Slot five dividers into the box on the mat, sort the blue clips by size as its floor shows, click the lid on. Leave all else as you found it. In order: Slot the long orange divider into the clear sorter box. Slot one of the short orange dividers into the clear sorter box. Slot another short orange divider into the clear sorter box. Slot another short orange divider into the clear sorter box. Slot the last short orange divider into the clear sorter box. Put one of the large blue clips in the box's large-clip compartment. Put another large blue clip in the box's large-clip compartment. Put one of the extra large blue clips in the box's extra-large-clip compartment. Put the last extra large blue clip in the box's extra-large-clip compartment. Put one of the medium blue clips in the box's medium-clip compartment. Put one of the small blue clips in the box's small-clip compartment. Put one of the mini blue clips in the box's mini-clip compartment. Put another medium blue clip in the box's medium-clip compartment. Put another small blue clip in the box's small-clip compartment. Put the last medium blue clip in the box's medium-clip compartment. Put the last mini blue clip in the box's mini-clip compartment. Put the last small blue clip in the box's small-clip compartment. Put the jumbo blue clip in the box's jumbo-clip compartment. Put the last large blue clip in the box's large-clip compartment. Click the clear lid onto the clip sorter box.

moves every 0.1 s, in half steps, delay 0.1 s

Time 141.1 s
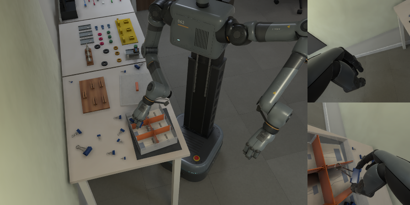C548 R475825505477596513445498417019t517524624i526574625m506545566r487542559e489782609 L604782428500600500574500568015t517469623i525437625m506437625r487459567e656683507

R499542502
R499550502e496498500
R500550500
R500546500
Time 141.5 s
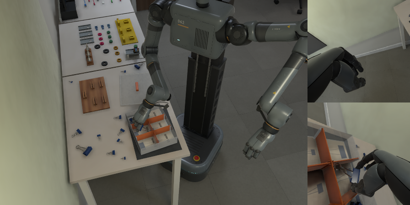C548 R475834505477597512446497416019t517524624i526575625m506545567r487542559e489782609 L604782429500600500574500568015t517469623i525437625m506437625r487459567e656683507

R500536500
R500522500
R502510501
hold
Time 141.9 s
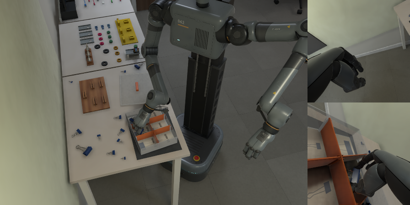C548 R475840505477597512445497416019t517524624i526575625m506545567r487542559e489782609 L604782428500600500574500568015t517469623i525437625m506437625r487459567e656683507

Rt500505499i500495499
Rt500506499i500494499
Rt500505499i500496499m500500499
Rt501501500i500499500m500500499
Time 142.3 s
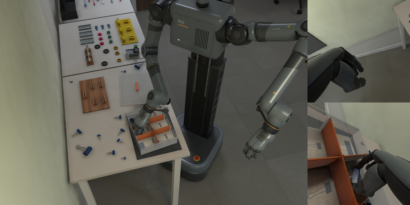C548 R475841505477597511445497416019t516524624i526575625m506545567r487542559e490782609 L604782429500600500574500568015t517469623i525437625m506437625r487459567e656683507

Rt501499500i500501500m500500501
Rt501498500i500502500m500500501
Rt500498500i500503500
Rt500497500i500503500
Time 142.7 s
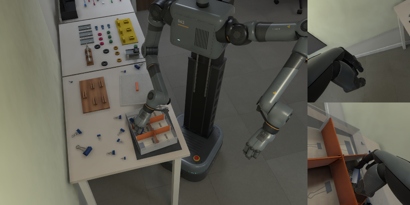C548 R475841505477597511445497416021t517522624i526576625m506545567r487542559e490782609 L604782429500600500574500568015t517469623i525437625m506437625r487459567e656683507

Ri500504501
hold
Ri500504501e490498498
R498502499i500504500e461492493
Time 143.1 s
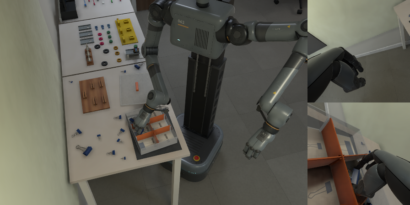C548 R475840505477597511446497416024t517520624i526577625m506545567r487542559e489782609 L604782429500600500574500568015t517469623i525437625m506437625r487459567e656683507

Re438482487
Re427474482
Re428470479
R500498500e437472478
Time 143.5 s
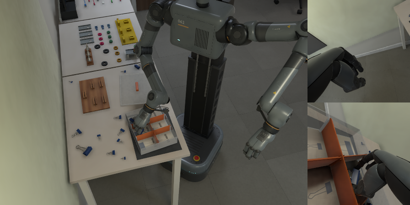C548 R475841505477597511446497416026t517520624i527580625m506545567r487542559e475777605 L604782429500600500574500568015t517469623i525437625m506437625r487459567e656683507

R499484502e460480486
R498466499500500500500i500500501e481488498
R501446498t500497500i500497500m500499504r500499504e488492503
R500434504i499495500m500499505r500499505
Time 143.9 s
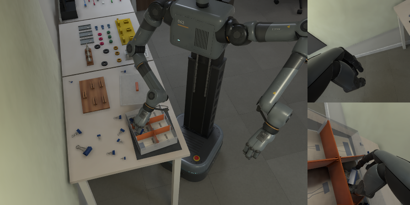C548 R475837505477597512445497416026t517520624i527581625m506545567r487542559e469774604 L603782428500600500574500568015t517469623i525437625m506437625r487459567e656683507

R496430523501494498500m500500505r500499505
R493438545500488496500m500500504r500500504
R489456576496482494500m500500503r500500503
R488476604495476491500
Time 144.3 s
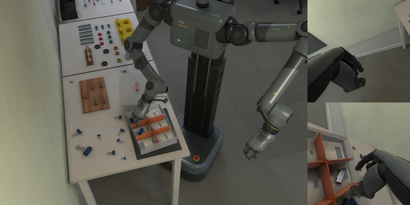C548 R475822512478597509451497413026t516517624i526576625m506544573r487541565e463768616 L604782428500600500573500568015t517469623i525437625m506437625r487459567e656683507

R486490619496472489500e457408630
R485496625499470488500e459382624
R486500628499470488500e468362613
R485502625499470488500
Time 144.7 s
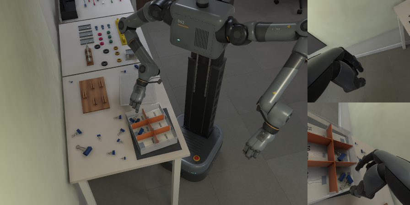C548 R471820537485599503470498405026t516517624i526576625m506544574r487541567e454744643 L603782429500600500574500568015t517469623i525437625m506437625r487459567e656683507

R485502625499470487500
R487500621499472487500e495350544
R490500605500474489500e499378522
R492502586502478490500e513420519 Le500500500
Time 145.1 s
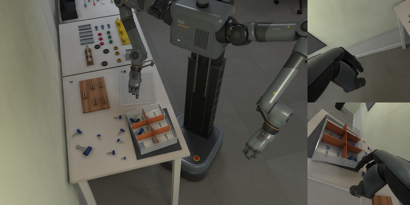C548 R469819563493600499491499400026t516517624i526576625m506544574r487541567e453713654 L603782429500600500574500568015t517469623i525437625m506437625r487459567e656683507

R491504577502482490500e542462543 Le500500500
R489504568503486493500
R489504559503488497500
R493500545502490496500e576522556
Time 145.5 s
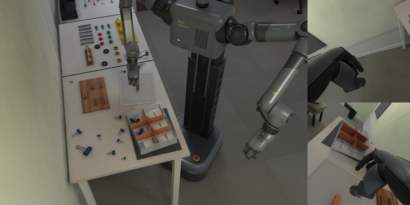C548 R468819578499600500504500400026t516517624i526576625m506544574r487541567e464709665 L603782428500600500573500568015t517469623i525437625m506437625r487459567e656683507

R494500541500490496500e603548560
R494502543502490496500e628570556
R493504549504490495500e623568538
R492504571506486492500e623564520
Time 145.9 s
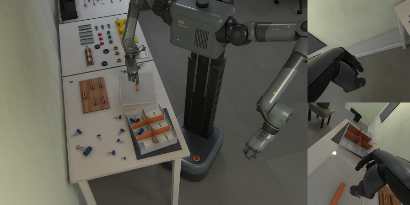C548 R466819587501600500512500401026t516517624i526576625m506544574r487541567e489722676 L603782429500600500574500568015t517469623i525437625m506437625r487459567e656683507

R493502593505478489500e613556507
R492500610503474488500e589540498
R490498619504472486500e550522496
R489500622506470487500e519508498
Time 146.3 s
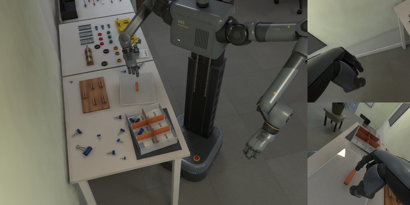C548 R464820608508600504528501404026t516517624i526576625m506544574r487541567e509731677 L604782429500600500574500568015t517469623i525437625m506437625r487459567e656683507

R485504621508470488500e503510497
R486514608507472490500e502528490
R489528592506476492500e502548481
R494536567505482494500e496546480
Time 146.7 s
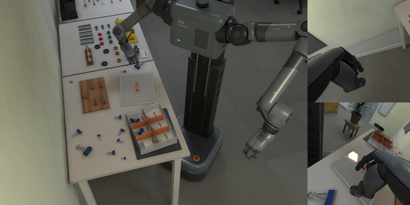C548 R462822634514599510548502412026t516517624i526576625m506544574r487541567e511737675 L603782429500600500574500568015t517469623i525437625m506437625r487459567e656683507

R496534542504488495500e485528489
R495524520503492497500
hold
R498502499
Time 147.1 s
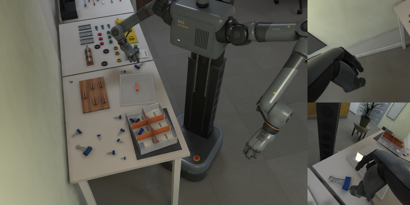C548 R461828642516598514554503416026t516517624i526576625m506544574r487541567e509740673 L604782429500600500573500568015t517469623i525437625m506437625r487459567e656683507

R500500500
hold
R502510501t500495500i500504500
R504526500
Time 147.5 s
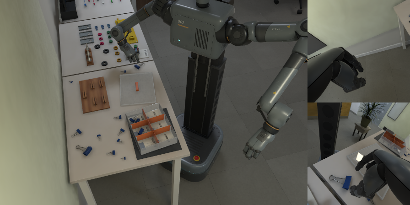C548 R461828642516598514555503416026t516517624i526576625m506544574r487541567e509741673 L604782429500600500573500568015t517469623i525437625m506437625r487459567e656683507

R507538499
R510546498
R507546499
R504542500500502500500
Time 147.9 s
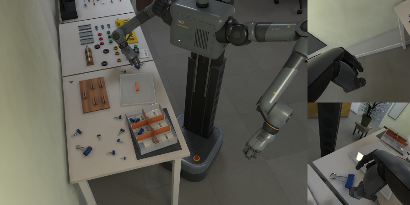C548 R462835642516598514555503416033t516513624i527580625m506544574r487541567e508744672 L604782429500600500574500568015t517469623i525437625m506437625r487459567e656683507

R500532500
R500524500
R500514500
hold
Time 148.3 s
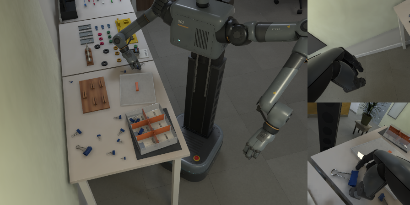C548 R463843642516598514554503416033t516512624i527580625m506544574r487541567e507747669 L604782429500600500574500568015t517469623i525437625m506437625r487459567e656683507

hold
hold
Rt501505500i500497500
Rt500506500i499495500
hold
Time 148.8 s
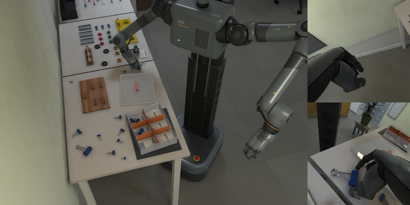C548 R463843642517598513554502416030t517515624i526579625m506544574r487541567e507748669 L604782429500600500574500568015t517469623i525437625m506437625r487459567e656683507

Rt500505500
Rt500504500i499495500
Rt500504500i499495500
Rt500504500i499495500
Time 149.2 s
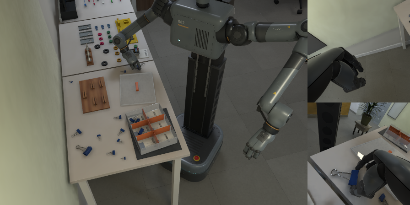C548 R463843642516598513554502416025t517519624i526577625m506544574r487541567e507748669 L604782428500600500574500568015t517469623i525437625m506437625r487459567e656683507

Rt500504500i499494500
Rt500505500i499494500
Ri499493500
Rt500501499i500497499
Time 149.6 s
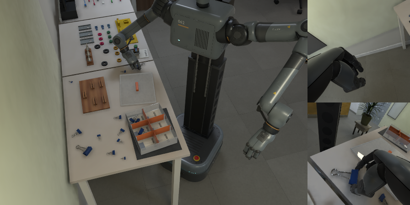C548 R463843642516598513554502416021t517521624i526575626m506544574r487541567e507748669 L604782428500600500574500568015t517469623i525437625m506437625r487459567e656683507

Rt500504499i499493498r500500499
Rt501508498i499489497m500500497r500500497
Rt501510498i499487498
R499502502i499489498m500500497r500500497
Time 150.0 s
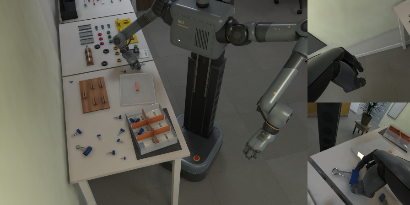C548 R463843642516598513554503416019t517523623i526573625m506544573r487541565e507748669 L604782428500600500574500568015t517469623i525437625m506437625r487459567e656683507

R499492502m500500497r500500497
R499480502t501510498m500500497
R500460500t501508499i499492499m500500497r500500497
R500446500t502505499i500495499m500500497r500500497e516474514
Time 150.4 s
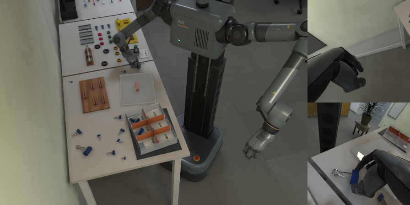C548 R463839642516598514554503416018t516523623i526572625m506544569r487541561e508745671 L603782429500600500574500568015t517469623i525437625m506437625r487459567e656683507

R501436498t502503500i500496500m500500497r500501498e518470515
R500430491t502504499i500495499e515468516
R500434467497498501500e520488505
R503446440496494500500t501506499i500494499e519510493
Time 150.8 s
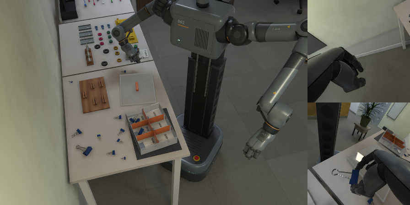C548 R463824639515598513554503416019t517522623i526572625m506544566r487541559e512740674 L604782429500600500574500568015t517469623i525437625m506437625r487459567e656683507

R507466413496494500500t500507499i499493499r500501499e502520490
R509482394496492500500t501505500i500496500e486526487
R509494383494492499500i500496499m500500501r500500501
R508500381493492501500
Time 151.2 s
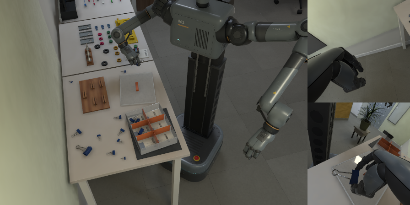C548 R465819617514598511559500419019t517522624i526573625m506544566r487542559e510745671 L604782428500600500574500568015t517469623i525437625m506437625r487459567e656683507

R509500379491492500500t501505499i500495499
R510500377491492500500t500506499i499494499
R510500377493492501500t500507499i499493499m500501499r500500499
R510500377493492501500t501508499i500492499m500501498r500501498
